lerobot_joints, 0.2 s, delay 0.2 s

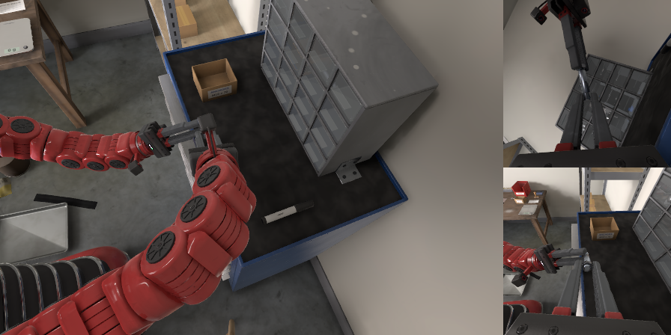R joints 34 25 -23 9 40 -31 121, 700 71 158, 10 80 -60, 99 -15 -4, 18. L joints -55 -5 33 15 -99 -18 -74, 696 125 114, 83 -29 48, 30 -49 -82, 12. Torso joints 732. Camera 628 -257 699, 23 38 -90, 93 -37 8
{"right_j1.pos": 33.9, "right_j2.pos": 25.5, "right_j3.pos": -23.5, "right_j4.pos": 8.6, "right_j5.pos": 40.3, "right_j6.pos": -31.2, "right_j7.pos": 121.1, "right_grip.pos": 23, "left_j1.pos": -55.1, "left_j2.pos": -4.5, "left_j3.pos": 32.5, "left_j4.pos": 14.7, "left_j5.pos": -99.0, "left_j6.pos": -17.7, "left_j7.pos": -74.1, "left_grip.pos": 15, "t1.pos": 731.5}

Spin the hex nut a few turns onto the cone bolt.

{"right_j1.pos": 42.3, "right_j2.pos": 30.1, "right_j3.pos": -28.3, "right_j4.pos": 2.5, "right_j5.pos": 50.0, "right_j6.pos": -26.5, "right_j7.pos": 164.6, "right_grip.pos": 40, "left_j1.pos": -55.2, "left_j2.pos": -4.5, "left_j3.pos": 32.2, "left_j4.pos": 14.7, "left_j5.pos": -99.1, "left_j6.pos": -17.7, "left_j7.pos": -74.5, "left_grip.pos": 0, "t1.pos": 734.7}
